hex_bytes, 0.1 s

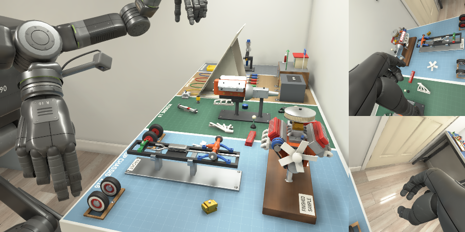R -171 269 387, 0 100 0, 37 0 -93, 19, tips 15 30 124, 24 64 125, 6 64 125, -10 40 66, -22 40 59. L 30 66 924, 0 100 0, -37 0 93, 85, tips 15 12 123, 18 -105 124, 4 -71 117, -13 -75 120, -27 -90 108. Base. Camera 1181, -1 38 93, 100 2 0

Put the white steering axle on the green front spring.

800800800800800800CBD80080080080080080080080080080080080080080080080080080080080080041C8008008008008008008018057C67FF81776D80783971D800800800
